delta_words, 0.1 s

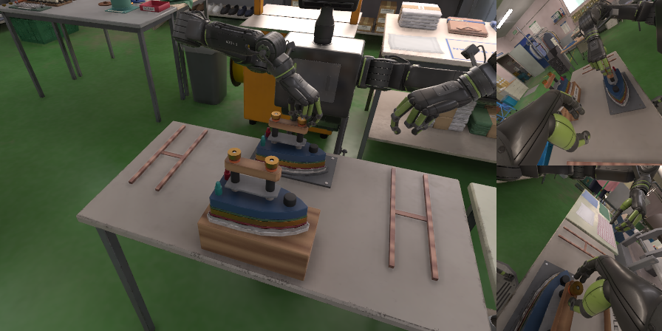R 157 489 800, 0 100 0, 88 0 -48, 36, tips 15 22 125, 23 73 125, 6 73 125, -10 41 66, -22 39 60. L 377 415 637, -18 98 10, 98 18 -1, 32, tips 16 -23 124, 24 -70 126, 6 -70 125, -10 -40 66, -21 -39 60. Base. Camera 667, 0 64 77, 100 0 0

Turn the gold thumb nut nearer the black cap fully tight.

R right 0 close 5t500504500i500496500m500497500r499500500l500500500 L right 0 open 1t501501501m500499501r500500500l500500500 B500500500
